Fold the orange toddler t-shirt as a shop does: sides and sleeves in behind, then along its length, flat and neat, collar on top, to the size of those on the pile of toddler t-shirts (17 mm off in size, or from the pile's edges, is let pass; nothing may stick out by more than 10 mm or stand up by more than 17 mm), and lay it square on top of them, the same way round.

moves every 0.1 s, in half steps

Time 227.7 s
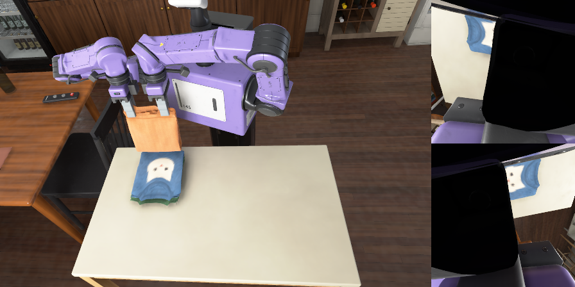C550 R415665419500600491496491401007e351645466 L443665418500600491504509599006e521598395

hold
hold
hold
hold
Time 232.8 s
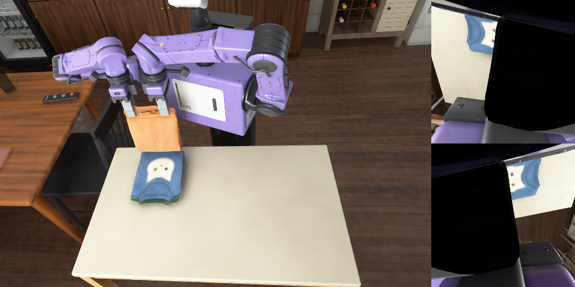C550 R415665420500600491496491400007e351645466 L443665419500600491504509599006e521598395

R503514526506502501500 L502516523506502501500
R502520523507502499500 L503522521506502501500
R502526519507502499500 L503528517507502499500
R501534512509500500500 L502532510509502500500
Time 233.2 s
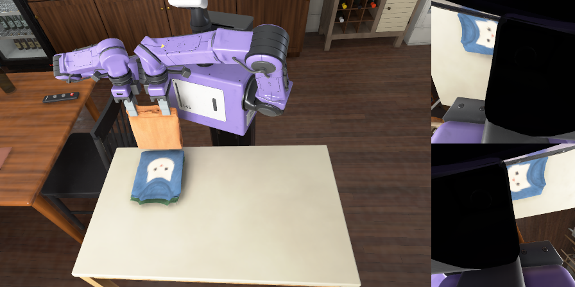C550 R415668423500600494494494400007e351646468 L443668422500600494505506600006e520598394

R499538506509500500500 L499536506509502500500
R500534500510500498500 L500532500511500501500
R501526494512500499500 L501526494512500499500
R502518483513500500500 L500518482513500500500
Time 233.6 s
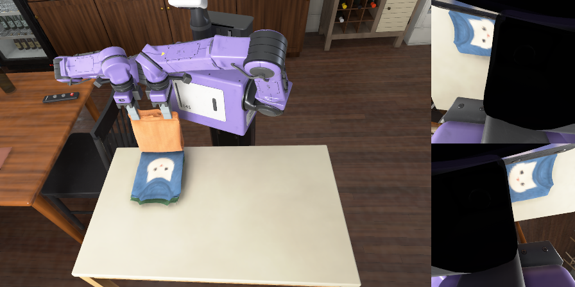C550 R415673424500600499494499400007e350648468 L443673422500600499506501600006e519600392

R500514473513500500500 L500514473514500498500
R498510463516500499500 L498512463516500499500
R498510459516500499500e510504456 L498510459516500499500e508530453
R497510461516500499500e510504456 L497510461516500499500
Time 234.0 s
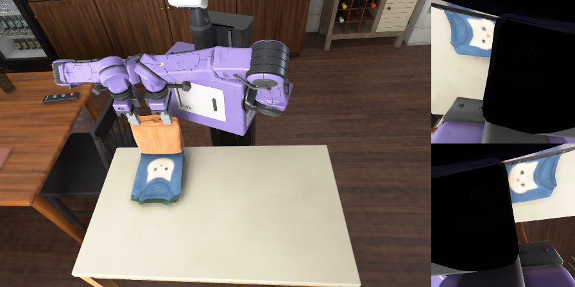C550 R415675419501600507494507400007e351648463 L443675418500600507506493600006e520603386

R498512463516500499500 L498510463516500499500
R499512466514500498500 L499512466516500499500
R499512466513500500500 L499514466516500499500
R498514468513500500500 L499514466516500499500
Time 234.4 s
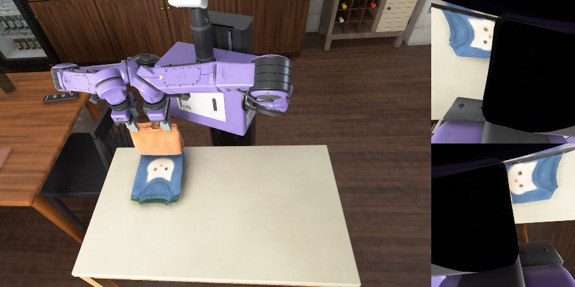C550 R415677414501599515494515401007e353649457 L443677412501599515506485599006e521608379

R498516468515500501500 L498514468516500499500
R498516468516500499500 L498516468516500499500
R500516469516500499500e514490471 L500516469516500499500
R499516470516500499500 L499518470516500499500
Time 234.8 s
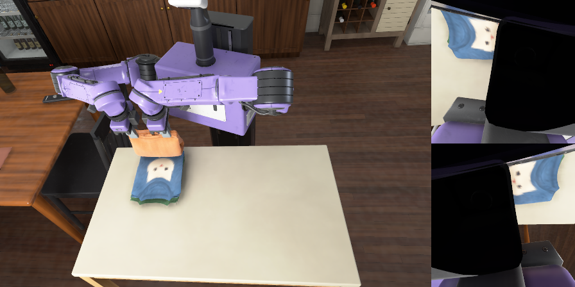C550 R414679409502597523495523403007e355648452 L442679407502597523506477597006e522612375

R499518470513500500500 L499518470515500501500
R499518470513500500500 L499518470513500500500
R499520470514500498500 L499520470514500498500
R499520470516500499500e516492472 L499520470516500499500
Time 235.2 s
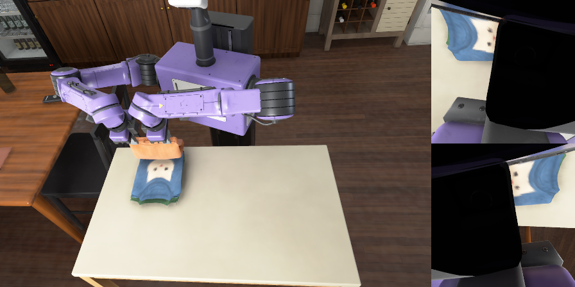C550 R414682404502595531495531405007e357647447 L442682403502595531506469595006e523616371

R498520472516500499500e518486473 L499522470516500499500
R498520472515500501500e519482474 L498520472516500499500
R499520475513500500500e518484477 L499520475513500500500
R499516479512500499500 L499516479512500499500
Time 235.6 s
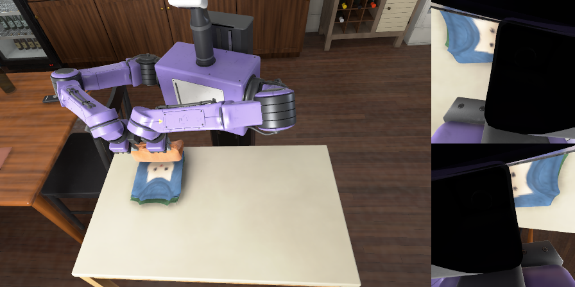C550 R414685400502592539495539408007e360645443 L442685398503592538506461592006e523621367

R499514484 L499514484509500500500
R498508490505500498500
hold
R501502498502500501500
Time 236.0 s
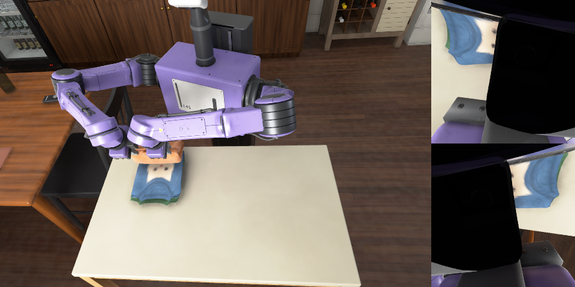C550 R414687398503591542495542409007e361645441 L442687396503591542506458591006e523623365

hold
hold
hold
hold
R499502497503500499500 L502502496504500500500
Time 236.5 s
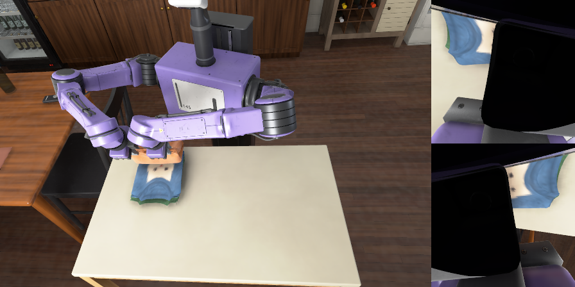C550 R414687398502591542495542409007e362645441 L442687396503591542506458591006e523623365

R499504493505500498500 L502506492507500499500
R498510486510500498500 L500510487509500500500
R499514479512500499500 L498514481512500499500
R500518478515500501500 L498518477513500500500
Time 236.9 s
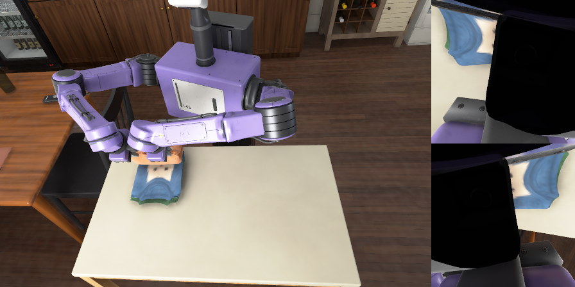C550 R414688396503589545495545411007e363645439 L442688395503589545506455589006e523625364

R500520478515500501500e525490472 L499520475516500499500
R498522477516500499500e527486471 L499522475516500499500
R499524475516500499500 L501524476516500499500
R498524477516500499500 L500524478516500499500
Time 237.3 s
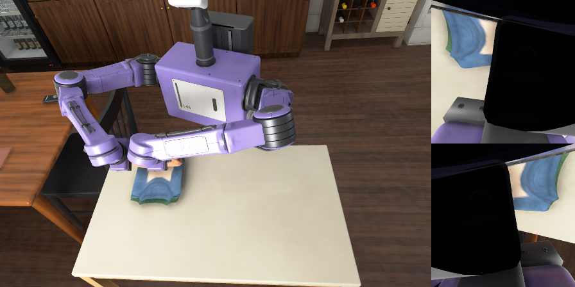C550 R414691393503585553495553415007e367643434 L442691391503585552505448585006e522629362

R500524478516500499500e530492470 L500526478518500500500
R499526479516500499500e530494470 L499526479518500500500
R499526479516500499500e533494469 L499528479516498499500
R499528479515500501500e535494470 L498528481516500499500
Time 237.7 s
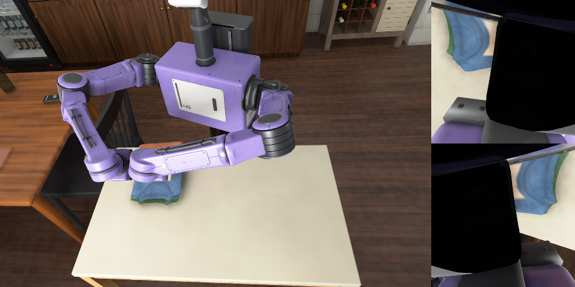C550 R413695389504580560496560420007e371642430 L442695387504580560505440580006e522635359

R498528481515500501500 L498528481516500499500
R500528482515500501500 L499528484516500499500
R500528482516500499500e538504467 L500530482516500499500
R499530484516500499500e537506469 L499530484516500499500
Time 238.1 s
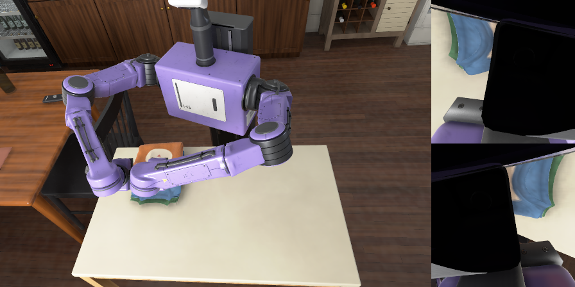C550 R413700386504575566496567425007e377643425 L441699385504575566504434575006e520640358

R499530484516500499500e539506470 L499532484516500499500
R498530486514500498500e539506470 L499530484516500499500
R498530486514500498500e541508471 L500530487516500499500
R500532487514500498500e544510470 L500530487515500501500
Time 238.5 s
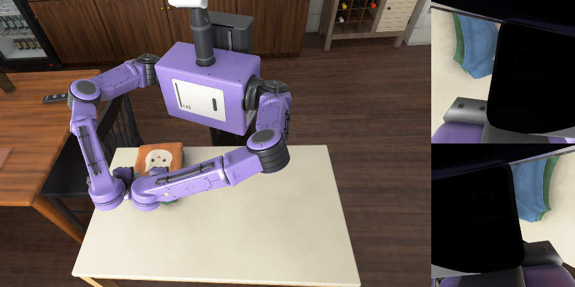C550 R413704384504569572496572431007e383643420 L441704382505569572504428569006e519645356

R500532487515500501500e545514471 L499532488515500501500
R502530487513500500500e544518470 L499532488513500500500
R499528488513500500500e544516474 L501530489513500500500
R500524491e535514479 L500524491512500499500
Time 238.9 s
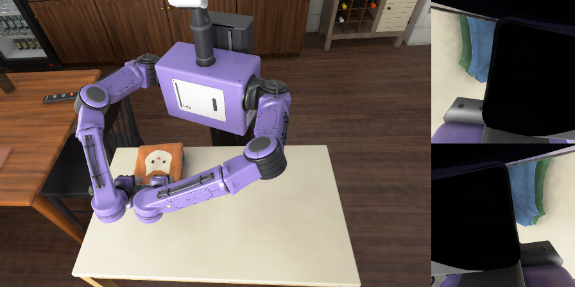C550 R413709382505563577497578437007e390646416 L441709380505563577504423563006e517650355

R499520493509500500500e535510484 L501520494
hold
L498506499503500499500
hold
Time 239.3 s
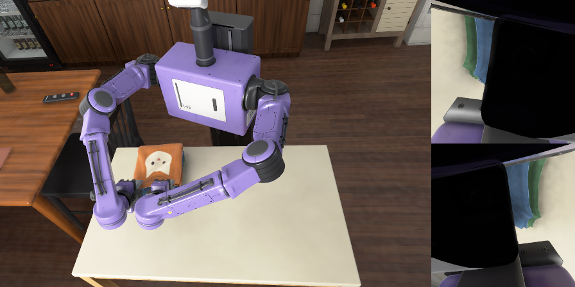C550 R413711381505560580497580440007e394647413 L441711379505561579504420560006e516653355

L500502500
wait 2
L500500500
hold
R500502500 L499502497
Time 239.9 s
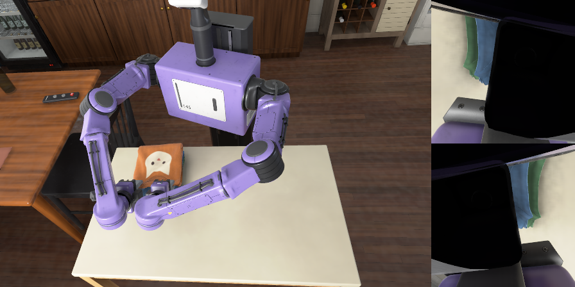C550 R413711381505560580497580440007e394647413 L441711379505560580504420560006e516653355

R499506497502500501500e513500495 L500504496502500501500
R500508496503500499500e520502492 L499508493
R500508496504500500500e524502492 L500508491504500500500
R500506496e516504494
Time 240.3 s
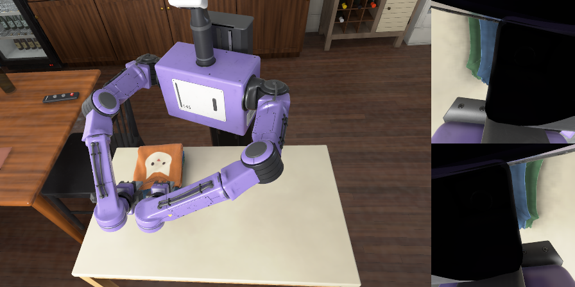C550 R413712380505559581497581441007e396647412 L441712378505559580504419559006e515654355

Re508504497
hold
L500502500
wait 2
R500500500500500500515 L500500500500500500516
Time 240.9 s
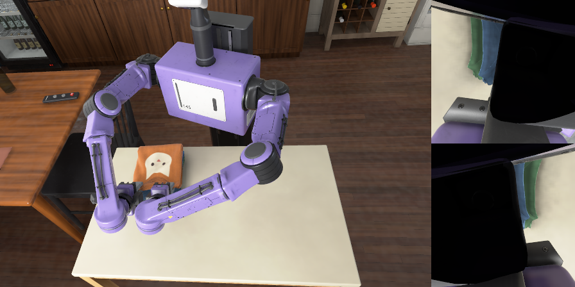C550 R413713380505559581497581442007e397648412 L441713378505559581504419558006e515655355

hold
hold
hold
hold
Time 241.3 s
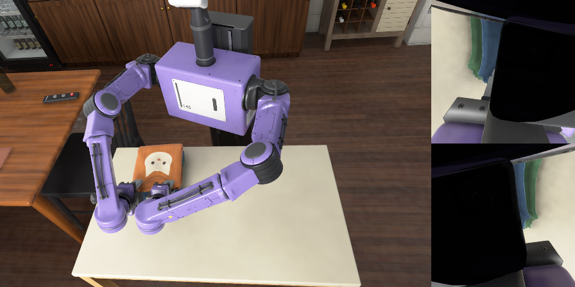C550 R413713380505558581497581442022e397648412 L441713378505559581504419558022e515655355

hold
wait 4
R499500497 L500500496
R500500491498500499500e514496498 L500500491
R499500484497500501500e524500492 L499500484497500501500
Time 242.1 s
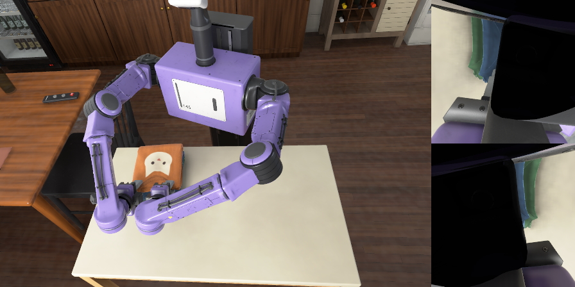C550 R413713380505559581497581441022e398648412 L441713377505559581504419559022e515655355

R498500477496500500500e529502490 L498500477496500500500
R499500470493500501500 L499500470493500501500
R498500468491500500500 L498500468491500500500
R499500466488500501500 L499500466489500499500
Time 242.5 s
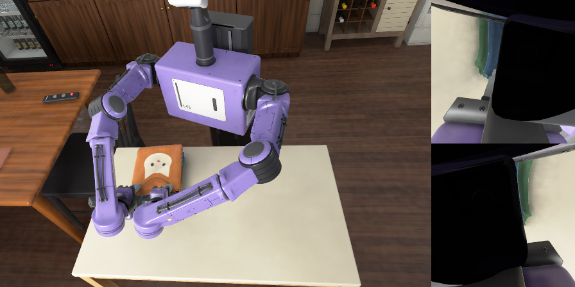C550 R413713375505561579497579439022e402649410 L441713373505561579504421561022e514654356

R497500465488500501500 L497500465488500501500e499500502
R498498463486500502500 L498498463486500502500
R497496461484500501500 L496496462484500501500
R498494463481500502500 L498494463481500502500
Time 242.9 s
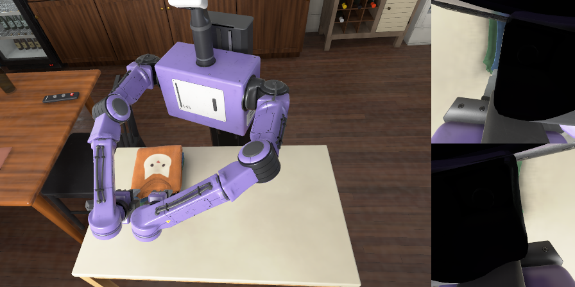C550 R412712370504567574496574433022e404651409 L440712367505567574504426567022e514654356

R498492468479500501500 L498492468479500501500
R499490475479500501500 L499490475479500501500
R499488479479500501500 L499488479479500501500
R499484484481500502500 L499486484479500501500
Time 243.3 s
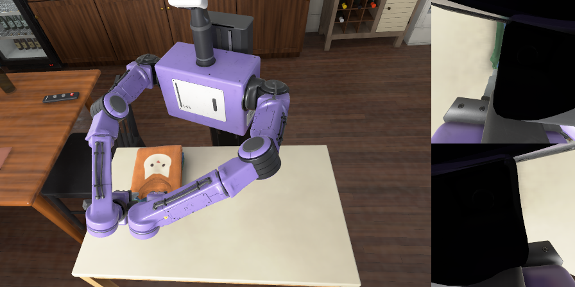C550 R412711366504574567496567426022e403649410 L440711363504575567505433574022e514650356

R499480484479500501500 L498482486481500502500
R500478487482500500500 L499478488481500502500
R499474488479500501500 L499474488481500502500
R499472488479500501500 L500470491482500500500
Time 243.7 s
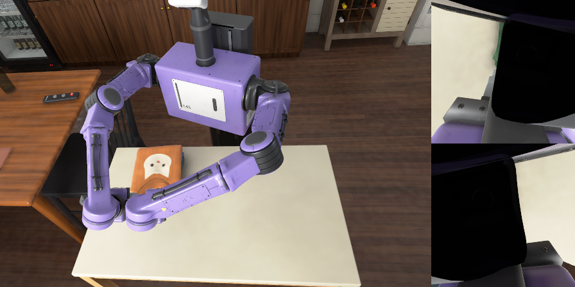C550 R412708364504580560495560420022e401644412 L440708362503580560505440580022e515646357

R500468491479500501500 L500468491480500499500
R500464491482500500500 L499466493482500500500
R501466494484500501500e480464523 L501466494482500500500
R500468496487500500500 L500468496486500502500
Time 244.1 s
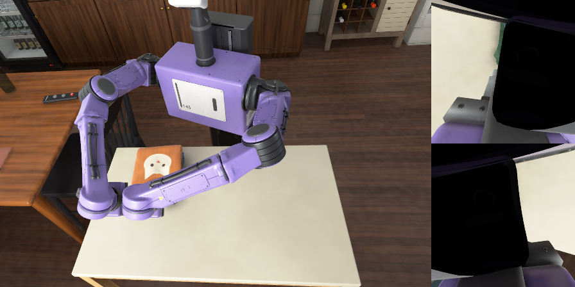C550 R412703362503586551495551414022e398637415 L440703360503586551505449586022e516641358

R500474496488500501500 L500474496488500501500
hold
R501490498496500500500 L501492498496500500500
R500498500 L500496500
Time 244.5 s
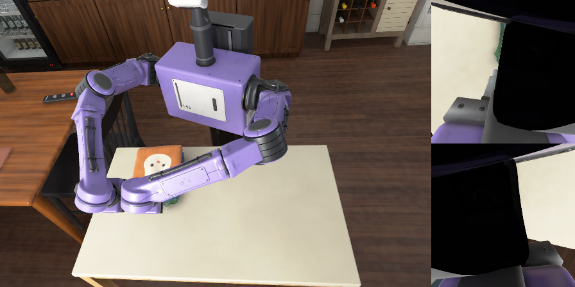C550 R412700362503588547495547412022e396634417 L440700360503588547505453588022e517638359

hold
hold
hold
R499498511498498499500 L501500512500498500500
R500498522497498501500 L503498526497498501500
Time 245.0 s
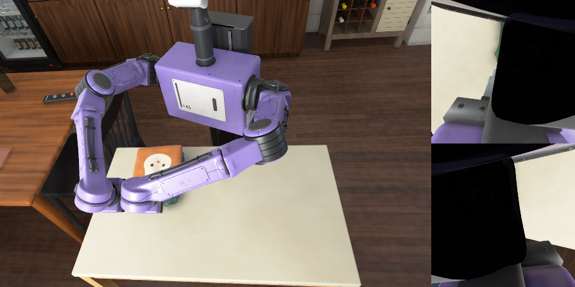C550 R412700362503588547495547412022e396634417 L440700360503588547505453588022e517637359

R501496538493496501500 L503496544494496499500e521486502
R503494553491494500500 L504494560491494500500
R502494563488494501500 L505494572488494501500
R503494571487494500500 L506496579487494500500
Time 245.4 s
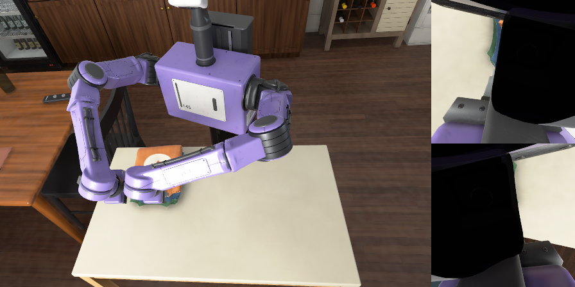C550 R412700369501590543497543410022e390627423 L440699368502590543503457590022e521635359

R504494575485494499500 L506496583487494500500
R502496579485494499500e442462574 L506498583484494501500
R501498580485496499500e442468578 L504498584484496501500
R501500580482498500500e445474580 L503500586482498500500
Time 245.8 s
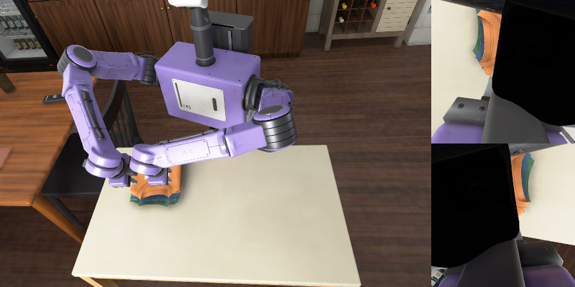C550 R412699381500593536499536407022e382621434 L441699380500593536500464593022e523629362

R500500582482498500500e447476586 L501500585482500500500
R501502585480500499500 L500502587480500499500
R500502587479500498500 L500502587478500500500e476458531
R500504587478500500500 L500504587478500500500
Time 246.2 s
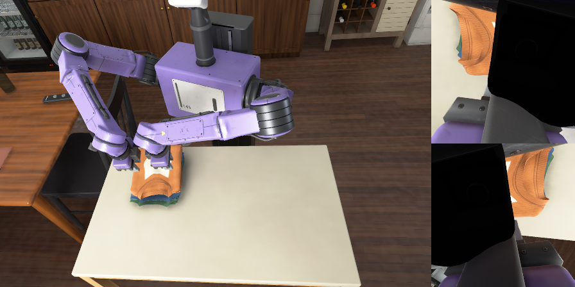C550 R412699393500597526500526403022e373617448 L441699393500597526500474597022e521622366

R501504585476500499500 L501506585476500499500
R501506580475500501500 L501508580475500501500
R501510576474500498500 L501510576473500500500
R503516568476500499500 L501516567473500500500
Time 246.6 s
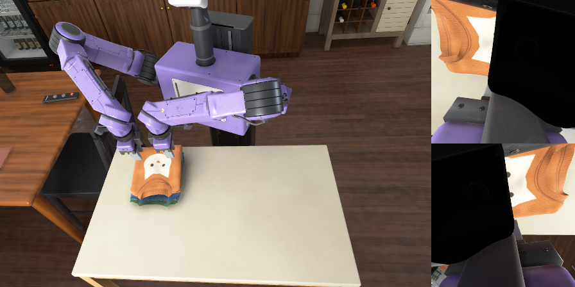C550 R412700406500599512500512401022e367616463 L441700406500599513500487599022e515615373

R502520555478500500500e464528574 L502520555478500500500
R502524541482500500500e471528555 L500524540480500499500
R504518524487500500500e480522537 L501518525
Re490510520 L501510512493500501500
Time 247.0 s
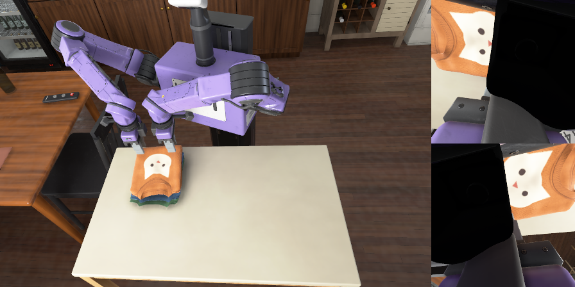C550 R412703413500600502500502400022e362620473 L441703413500600502500498600022e509610381

R502504505
L502502501
hold
hold
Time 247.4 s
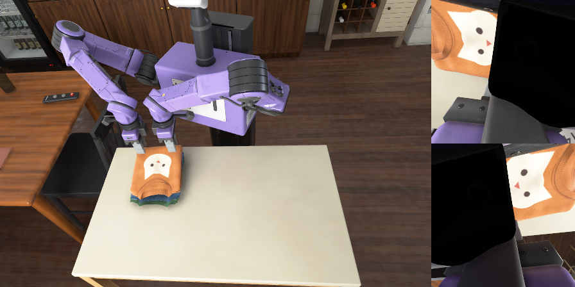C550 R412704414500600500500500400022e362621474 L441704414500600500500500600022e508609382

R500504500 L500504500
R500508500 L500508500
R500516500 L500516500
R500522500 L500520500
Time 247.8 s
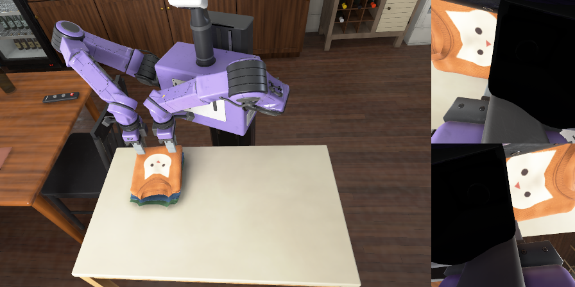C550 R412705414500600500500500400022e361621474 L441705414500600500500500600022e508610382

R500526500 L500526500
R500528500 L500528500
R500528500 L500530500e486512493
R500530500 L500528500
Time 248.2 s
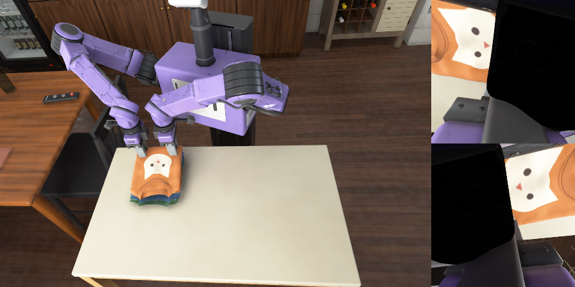C550 R412710414500600500500500400022e361622472 L441710414500600500500500600022e506611382

R500528500 L500528500
R500526500 L500526500
R500522500 L502524501
R500518500 L500518500
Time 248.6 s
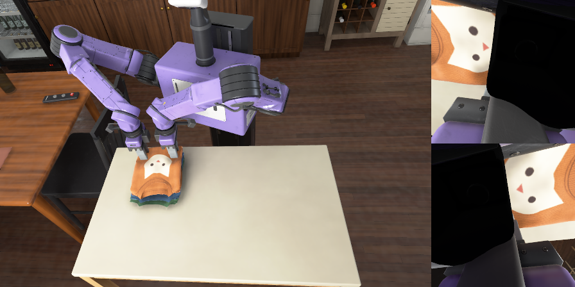C550 R412713414500600500500500400022e361622470 L441713414500600500500500600022e504612381

R500512500 L500512500
R500508500
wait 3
R500500500 L501500498
R500494500 L501496498
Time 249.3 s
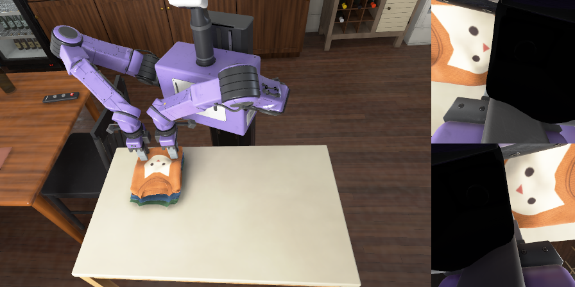C550 R412714414500600500500500400022e361623469 L441714414500600500500500600022e503612381

R500488500 L500490500
R500482500 L502482501
R500476500 L500476500
R500472500 L500472500
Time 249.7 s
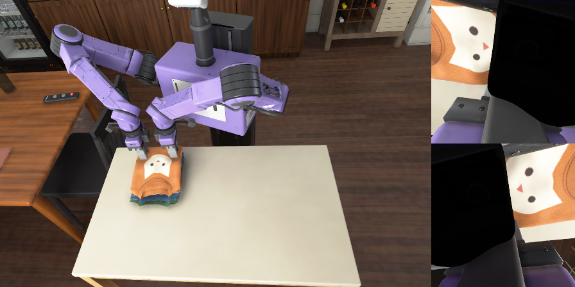C550 R412712414500600500500500400022e361622470 L441712414500600500500500600022e504612382

R500470500 L500470500
R500470500 L500470500
R500470500 L500470500
R500472500e498500513 L500472500e512496497
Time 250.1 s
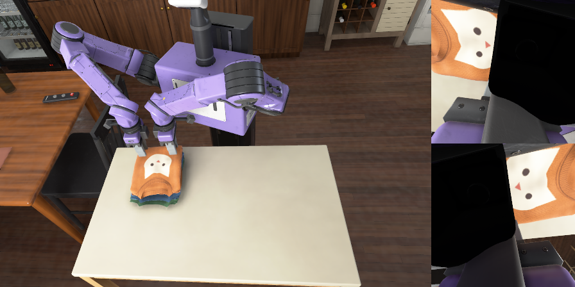C550 R412708414500600500500500400022e362621473 L441708414500600500500500600022e507610382

R500476500 L500476500
R500482500 L500482500
hold
R500494500 L500494500
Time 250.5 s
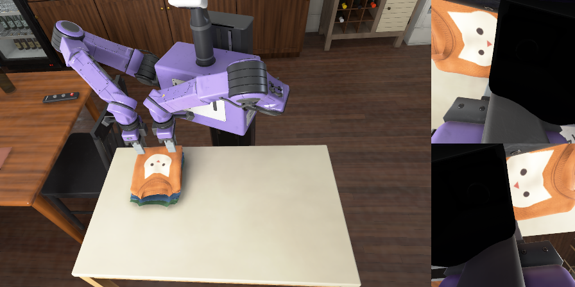C550 R412704414500600500500500400022e361621474 L441704414500600500500500600022e508610382

hold
hold
hold
R501498494500500500514 L501498494500500500514
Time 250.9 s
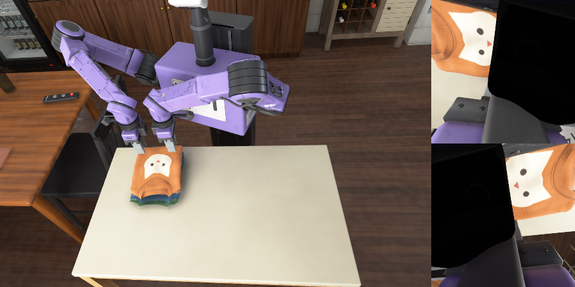C550 R412704414500600500500500400022e361621474 L441704414500600500500500600022e508610382

R502496487 L500498487
R502496477 L500496478
R504496469 L500496469
R502496463 L498496463
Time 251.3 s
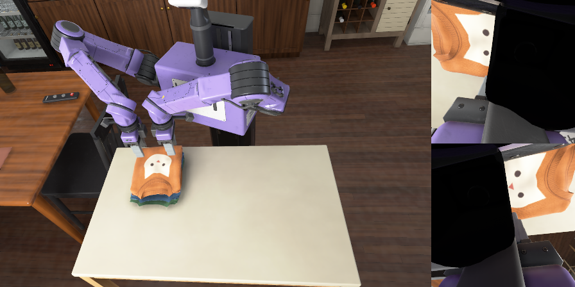C550 R413703410500600500500500400036e362620472 L441703410500600500500500600036e509610381

R504496460 L498496459
R502496459 L498498459
R502500459 L498498459
R502504459 L496504458
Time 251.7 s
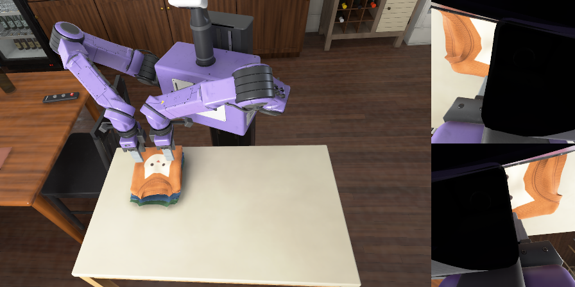C550 R413703404500600500499500400036e364618467 L441703404500600500500500600036e511611379

R502510459 L496510458e507518481
R500516462 L497518461e503520479
R500524469 L498524468
R501530480 L499528479
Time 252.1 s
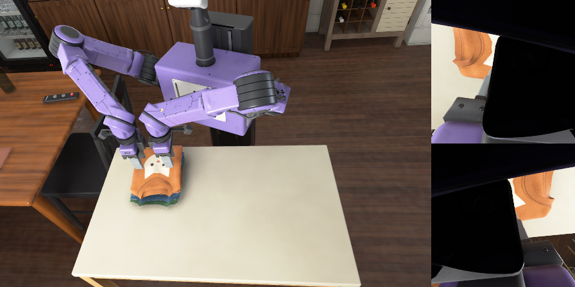C550 R413706399500600500500500400036e366619461 L440706398500600500500500600036e512613376

R501534489 L500534491
R500536496 L501536498
R501536498 L500538500
R500534500 L500534500
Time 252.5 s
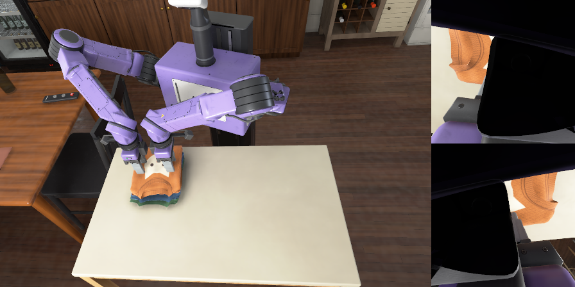C550 R413711398500600500500500400036e366620458 L440711398500600500500500600036e510615375

R500530500 L500530500
hold
hold
hold
